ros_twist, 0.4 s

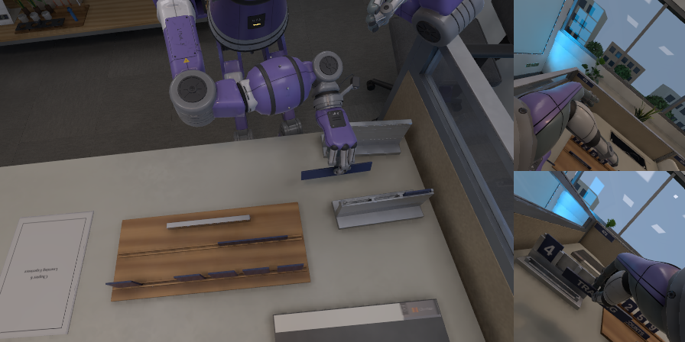R 535 93 114, 41 -8 -91, 91 2 41, 1, tips 16 39 125, 24 55 125, 7 54 126, -10 41 61. L 473 45 505, 41 -85 -34, -89 -45 7, 96, tips 15 12 123, 21 -106 124, 4 -106 125, -13 -107 122. Base. Camera 831 -124 729, -47 4 -88, 20 98 -7

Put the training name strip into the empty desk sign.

right_twist: {linear: {x: 0.033, y: 0.142, z: -0.064}, angular: {x: 0.00, y: -0.02, z: 0.01}}
right_gripper: {position: 0.000}
right_thumb: {thumb_x: 0.000, thumb_y: 0.000, thumb_z: 0.000}
right_index: {index_x: 0.000, index_y: 0.000, index_z: 0.000}
right_middle: {middle_x: 0.000, middle_y: 0.000, middle_z: 0.000}
right_ring: {ring_x: 0.000, ring_y: 0.000, ring_z: 0.000}
left_twist: {linear: {x: 0.000, y: 0.000, z: 0.000}, angular: {x: 0.00, y: 0.00, z: 0.00}}
left_gripper: {position: 0.096}
left_thumb: {thumb_x: 0.000, thumb_y: 0.000, thumb_z: 0.000}
left_index: {index_x: 0.000, index_y: 0.000, index_z: 0.000}
left_middle: {middle_x: 0.000, middle_y: 0.000, middle_z: 0.000}
left_ring: {ring_x: 0.000, ring_y: 0.000, ring_z: 0.000}
cmd_vel: {linear: {x: 0.000, y: 0.000}, angular: {z: 0.000}}
